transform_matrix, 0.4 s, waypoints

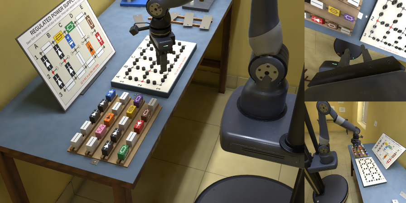R 407 14 151, 0 -1 -100, 60 -80 0, 36. Base. Camera 6 1090 909, 30 -72 -62, -94 -35 -4
matrix: 0.801 0.598 -0.002 0.407 0.598 -0.801 -0.007 0.014 -0.006 0.005 -1.000 0.151; gripper: 0.036
base: 0.000 0.000 0.000

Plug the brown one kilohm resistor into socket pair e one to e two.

matrix: 0.455 0.890 -0.001 0.418 0.890 -0.455 -0.003 0.072 -0.003 0.001 -1.000 0.127
